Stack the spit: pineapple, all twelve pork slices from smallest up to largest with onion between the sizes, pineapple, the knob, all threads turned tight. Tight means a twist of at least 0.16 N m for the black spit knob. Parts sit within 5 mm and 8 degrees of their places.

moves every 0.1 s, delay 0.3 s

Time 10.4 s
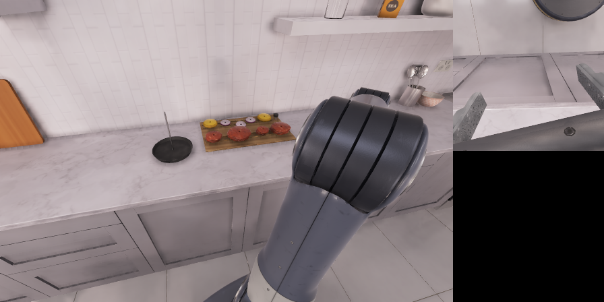C540 R586611353501600500411501454110e535535288

hold
R500497500
R500490500e500491500
R500482500e500482500
R500478500e500478500
R499480500e500479500
R499485500e500482500
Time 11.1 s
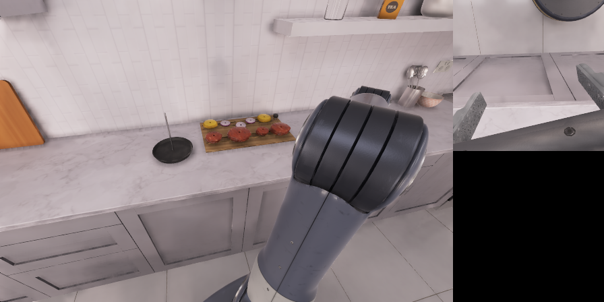C540 R586610354501600500411501454110e535536288

R500492500e500490500
hold
hold
hold
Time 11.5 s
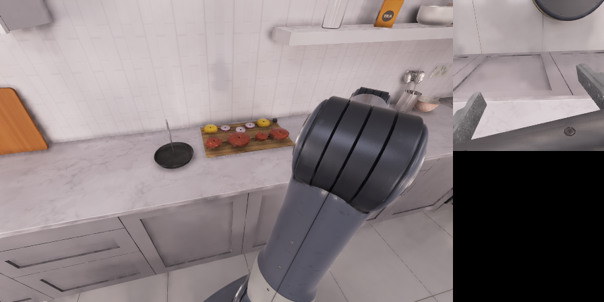C540 R586611354501600501411501454110e535536288

hold
B501498499
B506492494
R500500500 B512482488
B519471481
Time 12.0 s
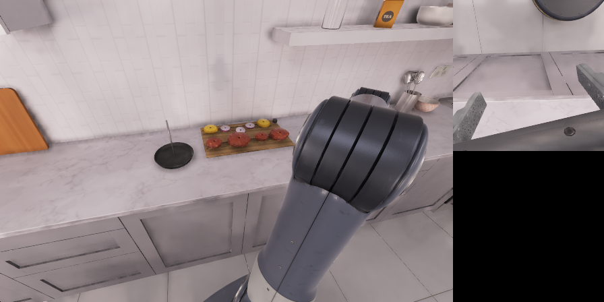C540 R586611354501600500411501454110e535535288

B524462476
B528455471
B531451468
B533448465
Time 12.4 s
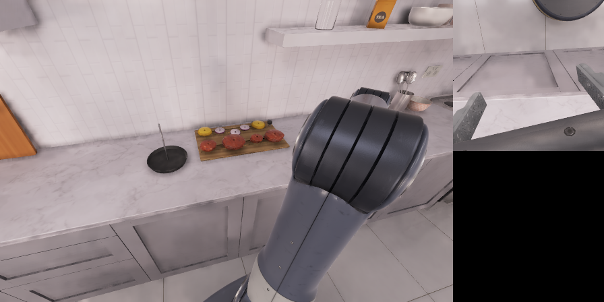C540 R586610354501600501411501454110e536535289

B533447464
B533447465
B531451468
B528456471
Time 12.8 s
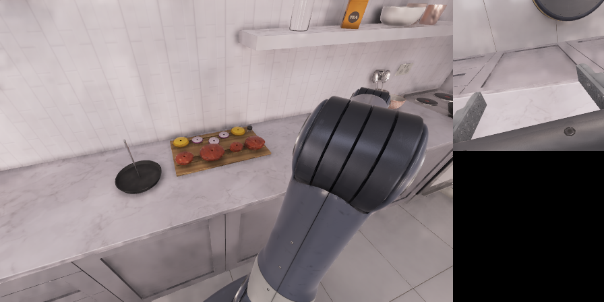C540 R586611353501600500411501454110e535535288

B524463475
B518471481
B512482488
B506491494
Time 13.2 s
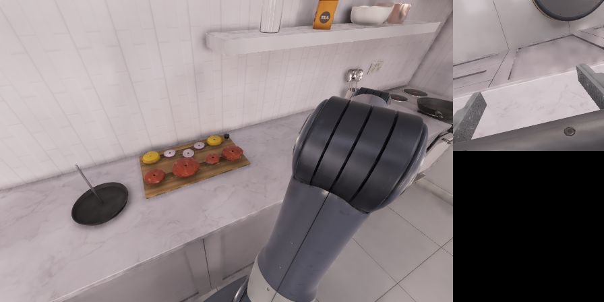C540 R586611353501600500411501454110e535535288

hold
hold
hold
hold
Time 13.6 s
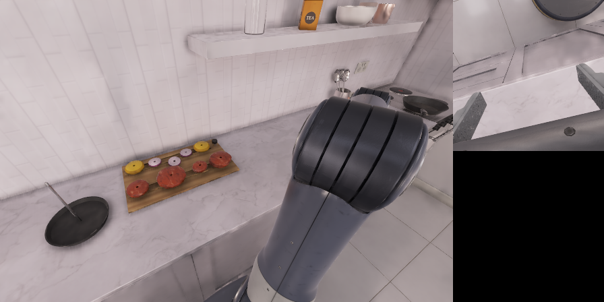C540 R586611353501600500411501454110e535535288

R490504508499504501500
R478509517498510503500
R467514527496515505500
R460517532495520506500
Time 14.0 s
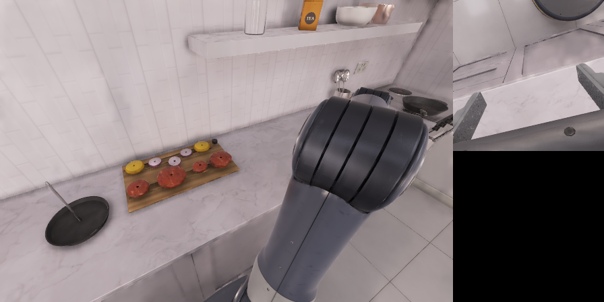C540 R586611353501600500411501454110e535535288

R455520535495523507500
R454520536495525507500
R452520538494528508500
R453519539494529509500
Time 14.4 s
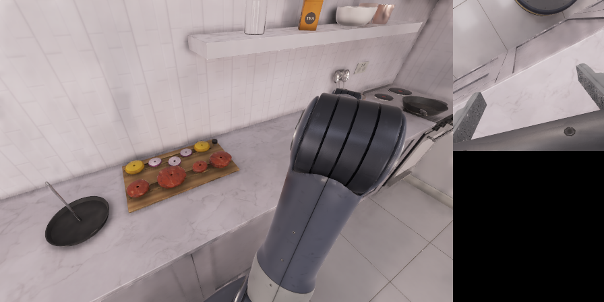C540 R573616364494600496404493474110e536537296

R453519540494530509500
R454518539494530509500
R455517539494530509500
R457517539494530509500
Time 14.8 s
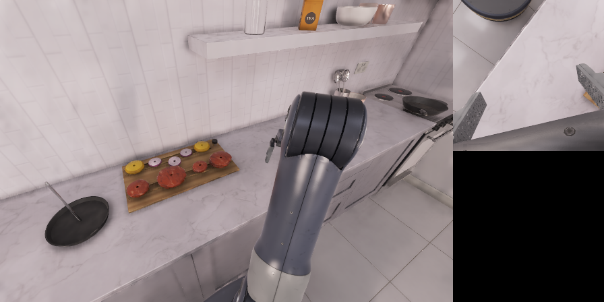C540 R552625380480598492403481515110e537542310

R457517540494530509500
R459516540495530509500
R458516541494531510500
R460515540494530509500
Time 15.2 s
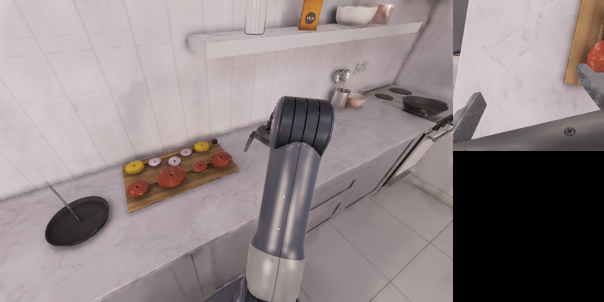C540 R532633398464593495423474558110e536550324

R461516541495530509500
R460516543495531509500
R460516544494531509500
R460517545494531509500
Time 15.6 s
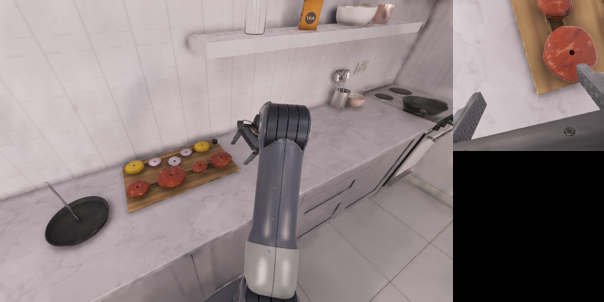C540 R514640415452588505460473588110e532558335

R460519546495530508500
R461518546495529508500
R461519546495528508500
R464520544496526508500
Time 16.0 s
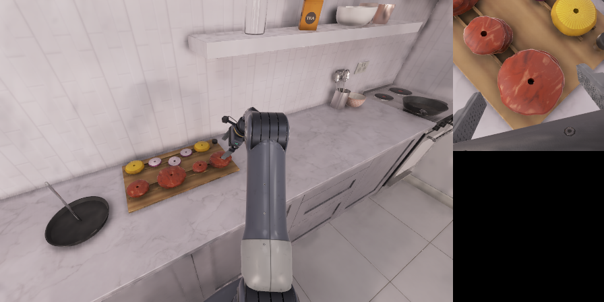C540 R496648434447582520507481598110e526568345

R467521540496523507500
R472520535497519505500
R479519527498515504500
R488516517499511503500
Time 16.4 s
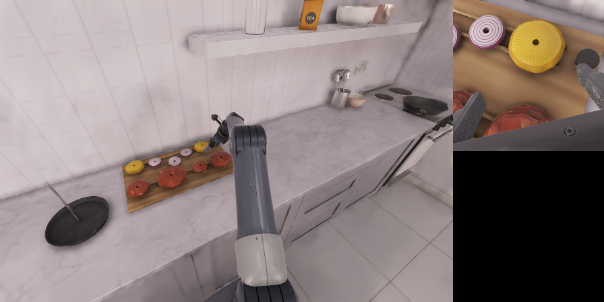C540 R479657454448578535547492588110e517584354

R495509509
hold
R502506499499501500500
hold
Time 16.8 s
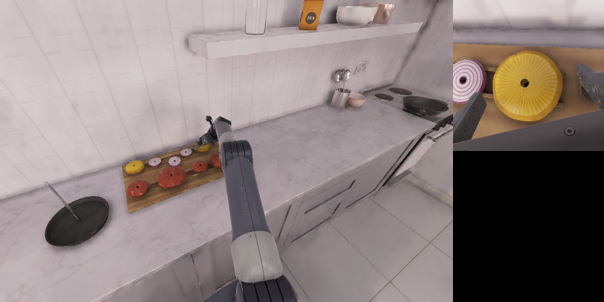C540 R468664466452577543566500575110e510600360

hold
hold
hold
R501498499
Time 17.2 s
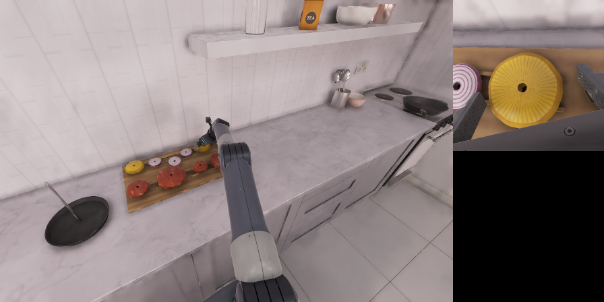C540 R468667466453577544568500574110e510602360

R502498498
hold
hold
hold
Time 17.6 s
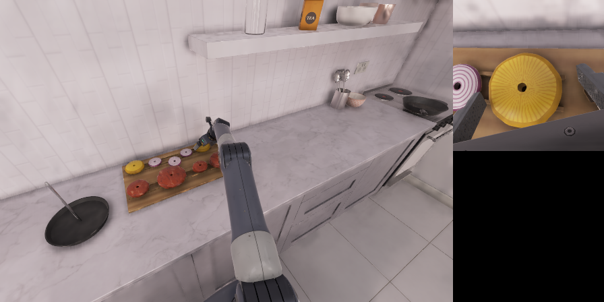C540 R468666466453577544568500573110e510601360

R494502500
R488504500
R490506499
R498505499500500500497
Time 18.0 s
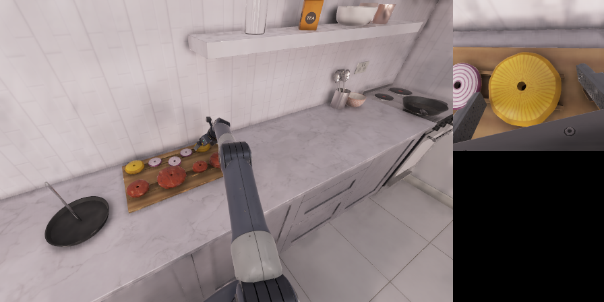C540 R468666466453577544568500573110e510601360

R501504499
R501503499
R500501499500500500497
R501500499
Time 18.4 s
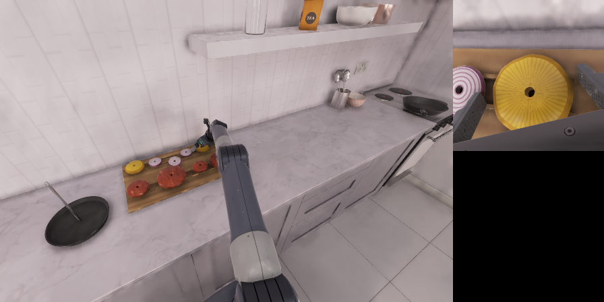C540 R465669466453577543568500574107e508604360

R501499499500500500497
hold
R500499499501500501497
hold
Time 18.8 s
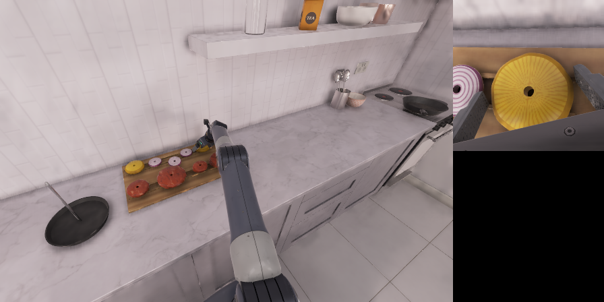C540 R465670466453577543568500574101e508605360

R501499499500500500497
hold
R500499499500500500497
R500499499
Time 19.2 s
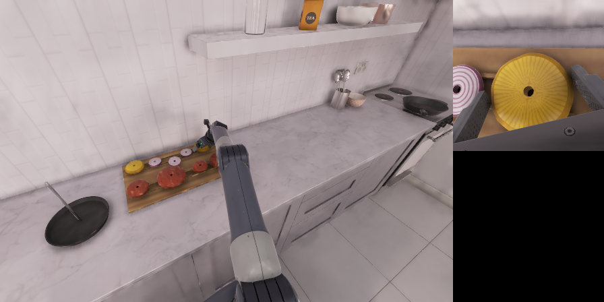C540 R465670466452576544568500574095e508604360

R500499499500500500497
hold
hold
R500499499500500500497
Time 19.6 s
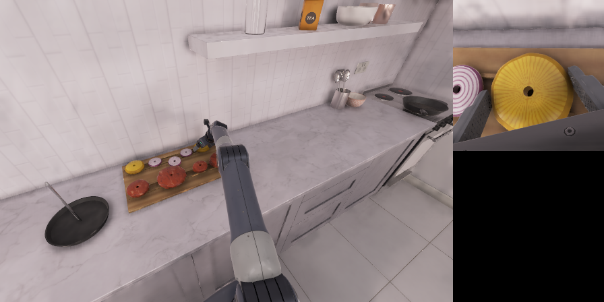C540 R465670467453576544568500573090e508604360

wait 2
R501496499
R501492499
R501484499
R500480499
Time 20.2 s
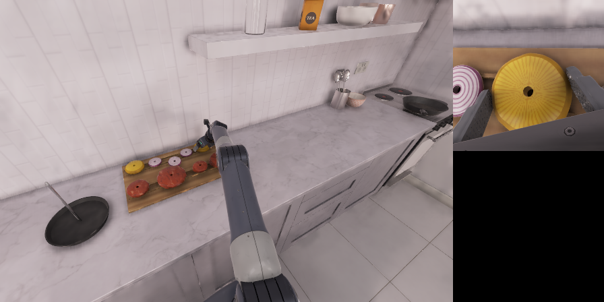C540 R465670467453577544568500573088e508604360

R500481499
R501487499
R501492499
hold
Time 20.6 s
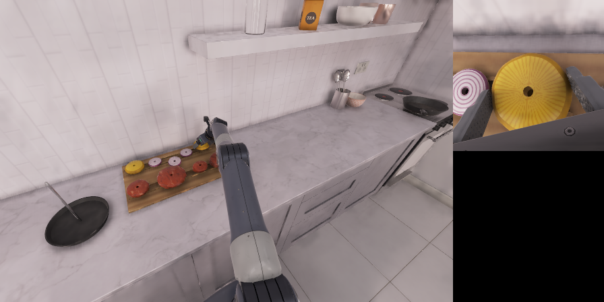C540 R465664466453577544568500573088e508602360

R500498499
hold
R500497499
R497487496
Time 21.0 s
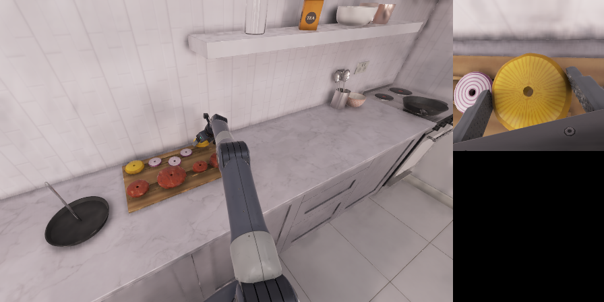C540 R465661466453577544568500573088e508600359

R492475491
R482466482
R473464473500499500500
R466465467500496500500
R462467463500493500500
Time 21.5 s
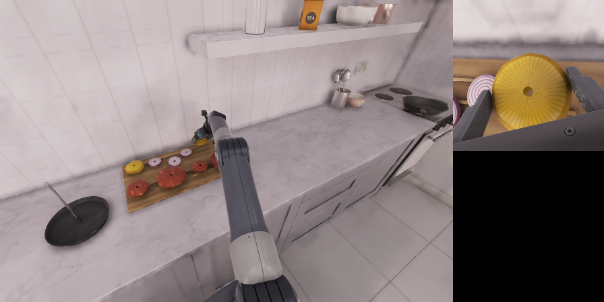C540 R463654464453577544568500573088e508596358

R460469461500491500500
R460472460500489500500
R459474459500488500500
R458475459500487500500
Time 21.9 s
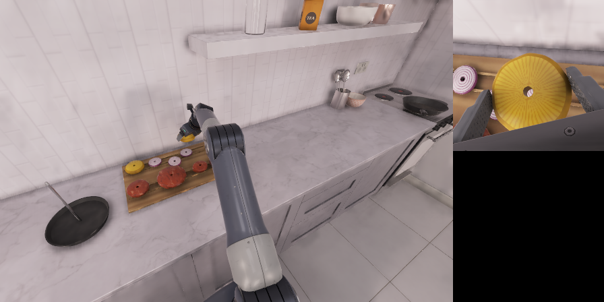C540 R447640449450576540562500578088e502578348

R457475458500486500500
R457476457500485500500
R458478457499485500500
R457479457499485501500
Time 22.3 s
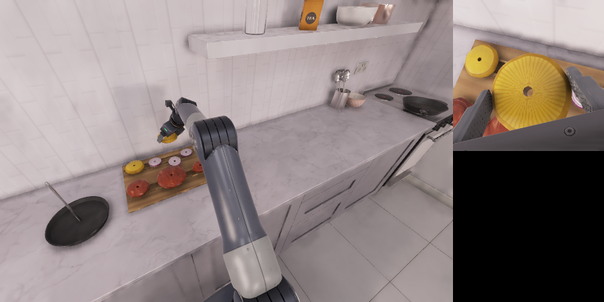C540 R428629431443577530547499588088e496568339

R457479457500486501500
R457479456500486501500
R458481457500486500500
R458482457500486500500
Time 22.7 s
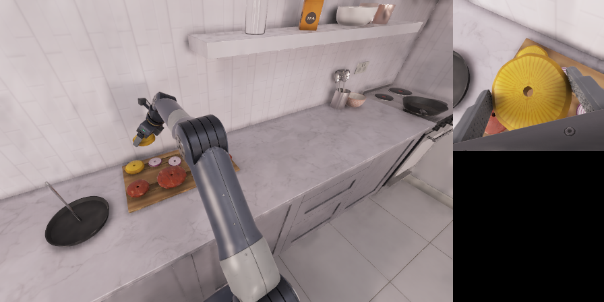C540 R410620413438577517526500597088e490564332

R458485457500487500500
R458487457500488501500
R462491461500489501500
R467494465500491501500
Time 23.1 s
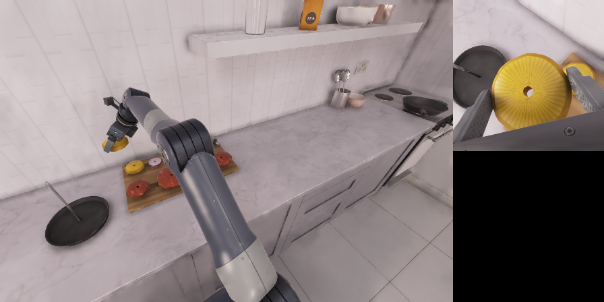C540 R390612394436577504505500600088e482564327

R475499473500494500500
R482502480500496500500
R491502490
R498500497499499501500
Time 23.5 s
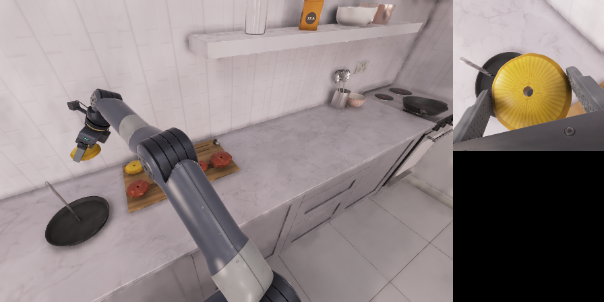C540 R374609377436577494490500600088e474567323

hold
hold
hold
R502499499
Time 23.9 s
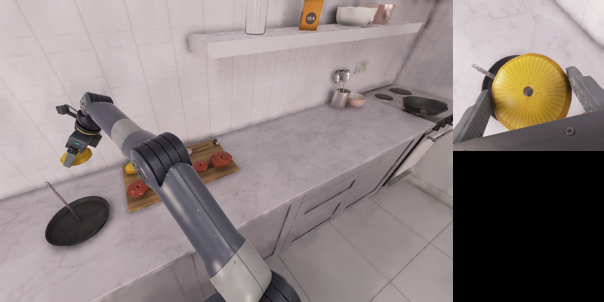C540 R370610374436577492487500599088e471569322

R497499492
R488498479
R480498466501500500500
R476500459
R477502461
R483503471
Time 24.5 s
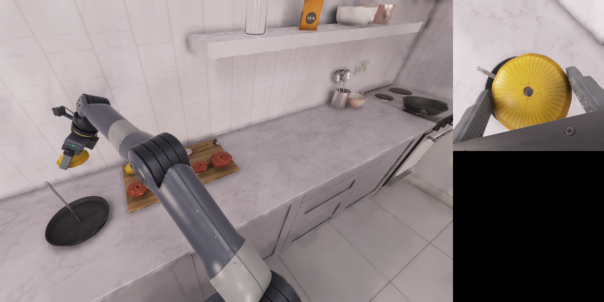C540 R368610369436576492487500599088e470568320

R489503481
R495503490
R499502495
hold
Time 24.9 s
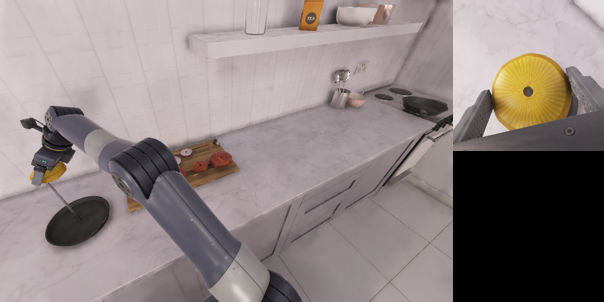C540 R358611354436577492487500599088e466566312

hold
hold
R501500498
R500502497
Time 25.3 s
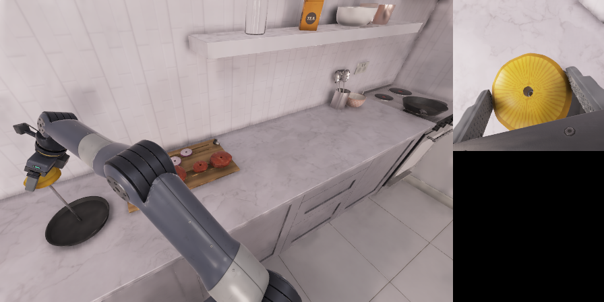C540 R356613351436577492487500599088e465566311

R500504498
R502505499
R502506499
R502507499
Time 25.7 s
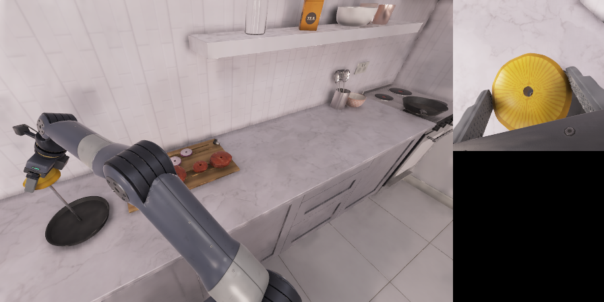C540 R355614351436577492487500599088e465566311

R502512500
R502517500
R502526500
R502534499
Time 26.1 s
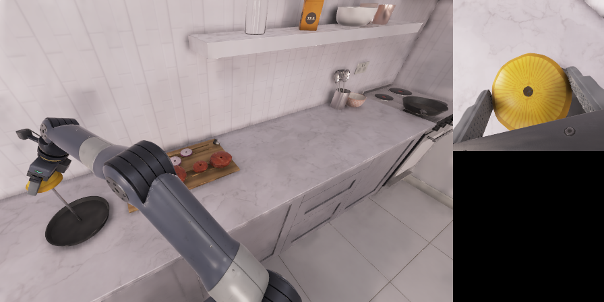C540 R355618350436576492487500599088e465567311

R502542499
R502546499
R502547499
R502547499
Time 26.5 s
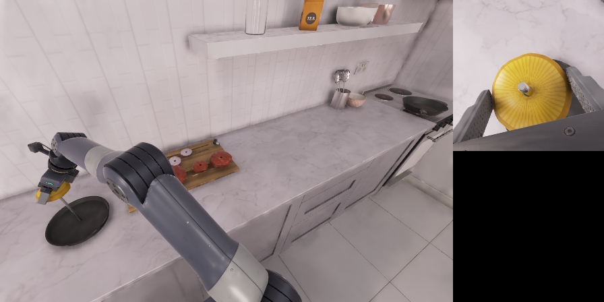C540 R355631351436576492487500599088e463568312

R502542500
R502540499
R502533500
R502529499
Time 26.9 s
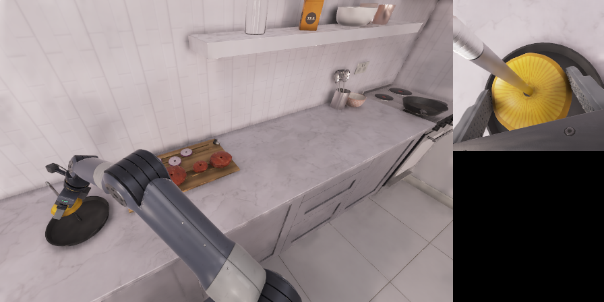C540 R355652350436576492487500599088e460574314

R502524499
R502518499
R502512499
R502508499500500500517
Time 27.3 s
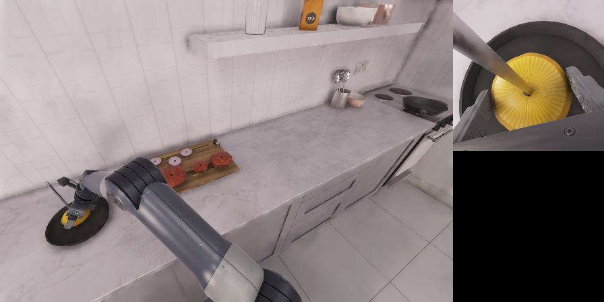C540 R355667351436576492487500599088e456581316

R502503499
hold
hold
hold
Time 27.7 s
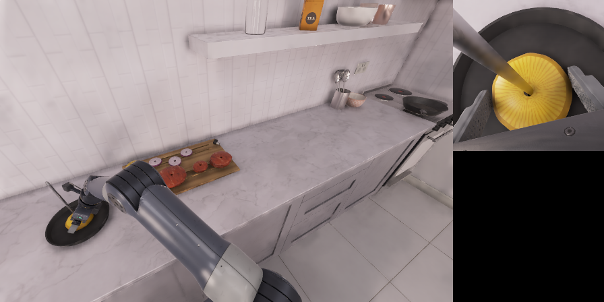C540 R355673350436576492487500599096e455585317

hold
R504494500
R507487501
R511479502
R515473502500500500483
R522471506
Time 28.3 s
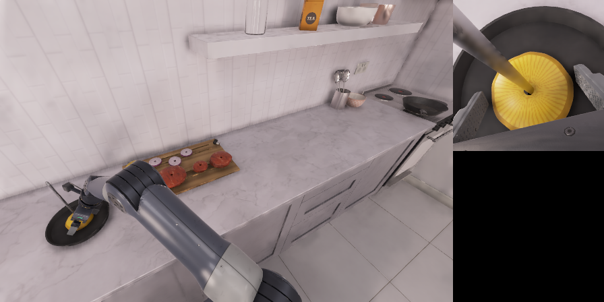C540 R356672350436576492487500599105e455584317

R529472511
R539474519
R548477526
R552482529
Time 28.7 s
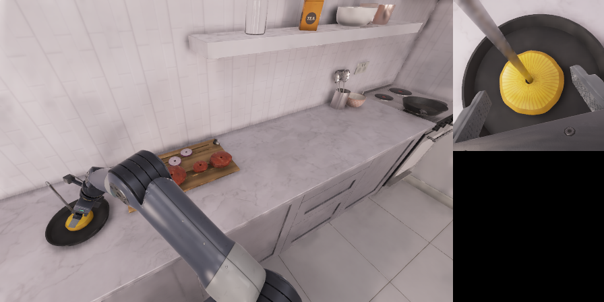C540 R362662352436576492487500599092e461575317

R553486530
R553489531
R554491533
R554492533
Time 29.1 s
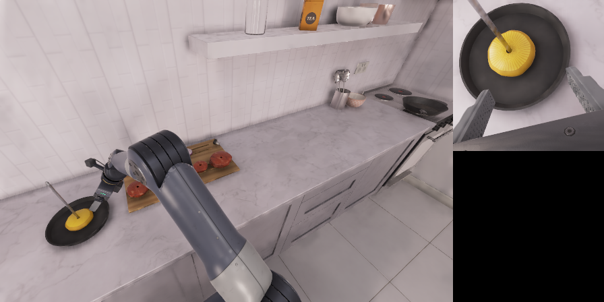C540 R381653363436576492487500599088e473565319

R553494532
R552495532
R552496533
R552497533
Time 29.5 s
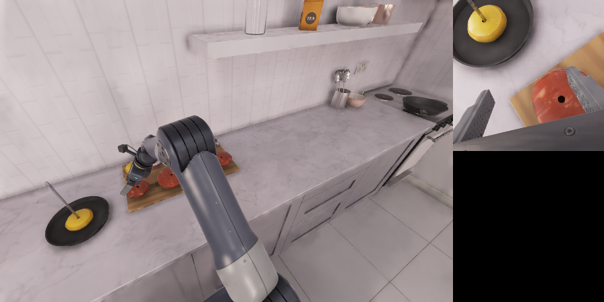C540 R404649377436576492487500599088e485560325

R553498533
R552499534
R552501534
R552503534
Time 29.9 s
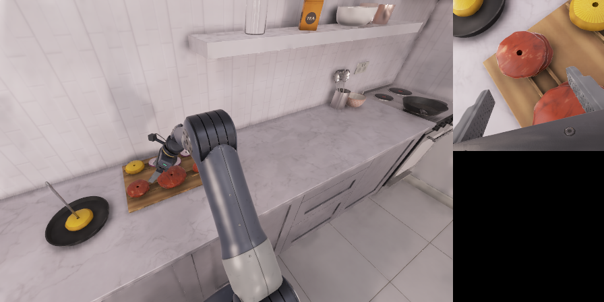C540 R427647392436577492487500599088e496560331

R550504533500500500500
R545508530
R537511525
R526515518
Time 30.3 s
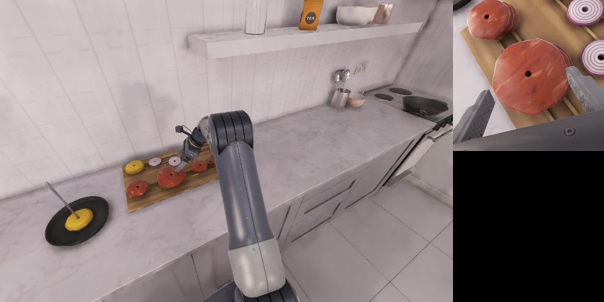C540 R449648407436577492487500599088e506565340

R515516511
R506510504
hold
hold
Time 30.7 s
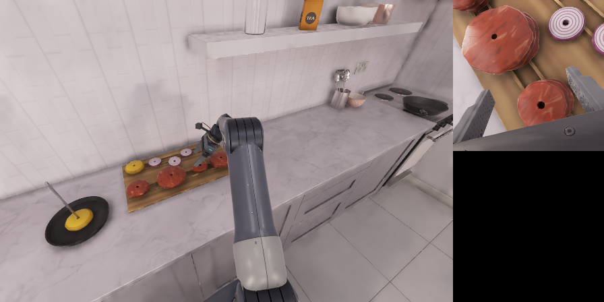C540 R466653419436577492487500599088e514573348

hold
hold
hold
hold
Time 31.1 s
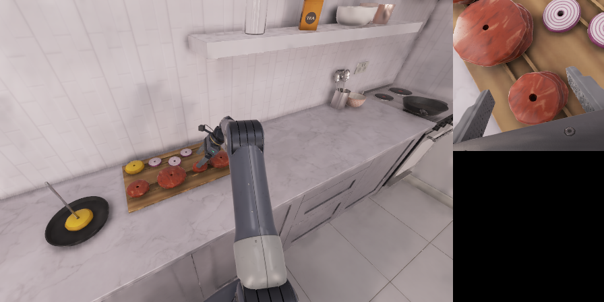C540 R467656420437577492487500599088e515575349

R499500499
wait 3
R503509498
R504518497
R503519498
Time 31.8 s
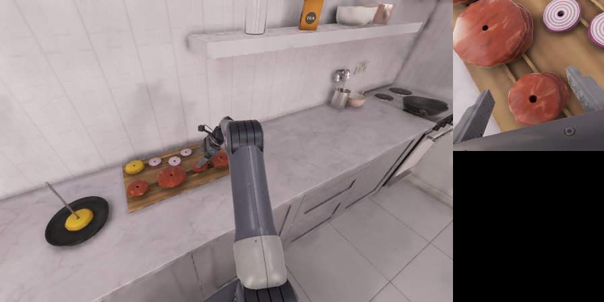C540 R467656420437577492487500599088e514575349

R501514498
R501509499
R501504499
hold
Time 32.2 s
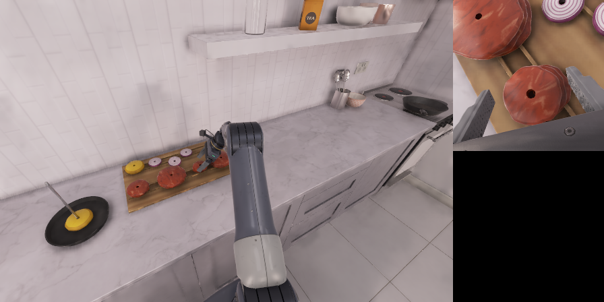C540 R468663420437577492487500599088e515578351

R500500499
R500499499500500501476
hold
hold
